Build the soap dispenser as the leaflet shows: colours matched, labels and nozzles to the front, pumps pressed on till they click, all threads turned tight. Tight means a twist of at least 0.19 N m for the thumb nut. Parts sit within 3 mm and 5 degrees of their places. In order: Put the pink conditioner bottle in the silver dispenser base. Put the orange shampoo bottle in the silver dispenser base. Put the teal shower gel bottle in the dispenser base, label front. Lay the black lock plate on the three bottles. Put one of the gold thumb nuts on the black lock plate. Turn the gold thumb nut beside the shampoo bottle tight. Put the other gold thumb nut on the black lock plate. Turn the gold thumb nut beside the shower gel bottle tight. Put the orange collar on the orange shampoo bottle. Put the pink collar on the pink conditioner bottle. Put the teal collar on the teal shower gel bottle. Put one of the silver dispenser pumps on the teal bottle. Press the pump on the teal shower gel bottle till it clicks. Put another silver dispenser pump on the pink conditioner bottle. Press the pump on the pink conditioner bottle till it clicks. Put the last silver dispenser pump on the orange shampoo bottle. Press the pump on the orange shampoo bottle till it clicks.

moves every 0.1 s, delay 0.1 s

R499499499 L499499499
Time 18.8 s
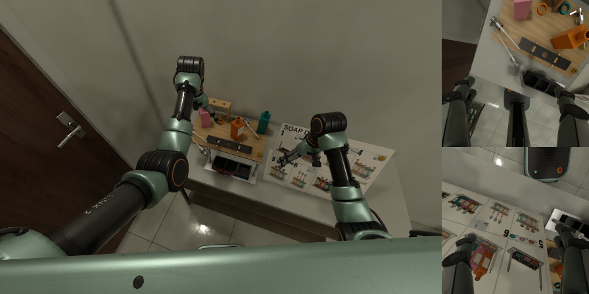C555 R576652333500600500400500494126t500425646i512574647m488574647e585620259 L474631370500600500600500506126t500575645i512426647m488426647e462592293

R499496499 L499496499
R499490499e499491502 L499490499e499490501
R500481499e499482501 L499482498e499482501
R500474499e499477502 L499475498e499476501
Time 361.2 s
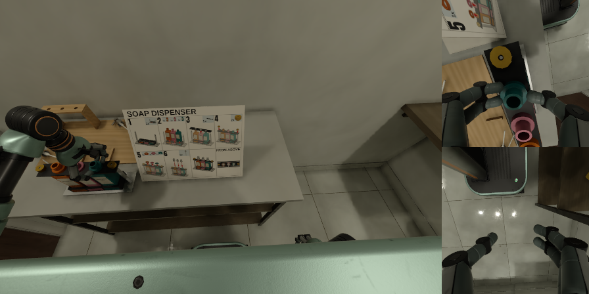C555 R572680254500600500494500600060t500461645i512538646m488538646e601591186 L389631316500600502476502403033t500525629i512475630m488474630e373595240

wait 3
Lt500498499m500503499
Lt500499500i500501500m500501500
Lt500501500i500499500m500499500
Lt500502500i500497500m500497500
Lt500504500i500496500m500496500
hold
hold
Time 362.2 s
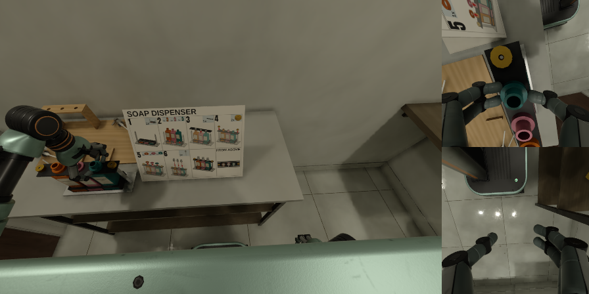C555 R572680254500600500494500600060t500461645i512538646m488538646e601591186 L389631316500600502476502403038t500527629i512473630m488472630e373595240

Lt500502500
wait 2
L501498499
L501493499
L501486499
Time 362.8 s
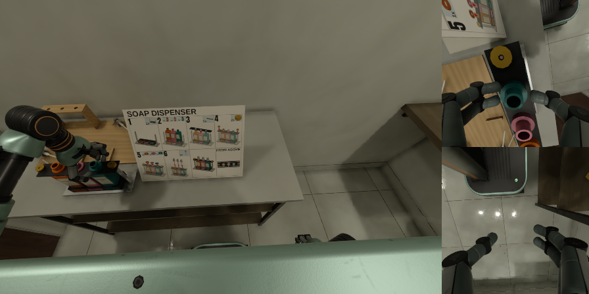C555 R572680254500600500494500600060t500461645i512538646m488538646e601591186 L390631316500600502476501403042t500530629i512471630m488470631e373595240

L500476500t500501500
L500471500
L500475499
L501484499
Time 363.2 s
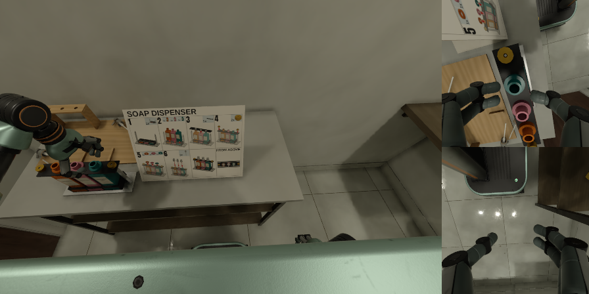C555 R572680254500600500494500600060t500461645i512538646m488538646e601591186 L389621316500600502476502403043t500531629i512471630m488470631e371591242

L500492499
hold
hold
hold
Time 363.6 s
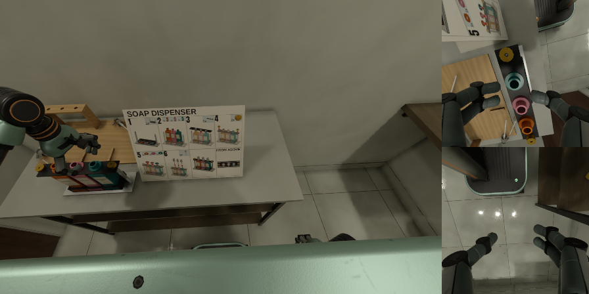C555 R572680254500600500494500600060t500461645i512538646m488538646e601591186 L389619315500600502476502403043t500531629i512471630m488470631e370589243

hold
Lt500501501i500499501m500499501
Lt500507508i500492508m500493508
Lt500519515i500477515m500478515
Lt500533516i500467515m500467515
Lt500533509i500465508m500465508
Lt500525502i500477502
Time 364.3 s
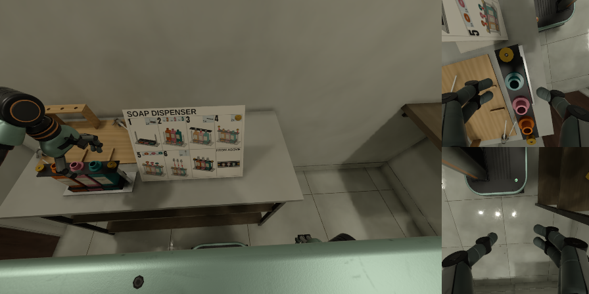C555 R572680254500600500494500600060t500461645i512538646m488538646e601591186 L389619315500600502476502403082t500549644i512450644m488450645e370589243

Lt500514499i500488500
Lm500497500
Lm500499500
L501498501501499500500t500493500i500507500m500506500
L503497504503495499500t500488500i500513500m500512500
